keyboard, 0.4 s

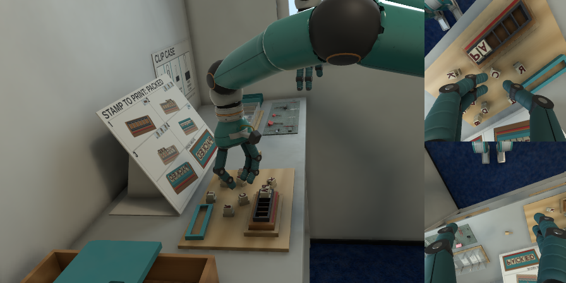R 241 224 988, 0 100 0, -50 0 -86, 126, tips 0 -75 146, 12 74 147, -12 74 147. L 6 374 744, 1 100 0, -83 1 -56, 25, tips 0 21 145, 12 -20 147, -12 -20 146. Camera 446, -5 35 94, 99 15 0

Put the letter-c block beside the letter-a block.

L> a2 f9 w2 q3
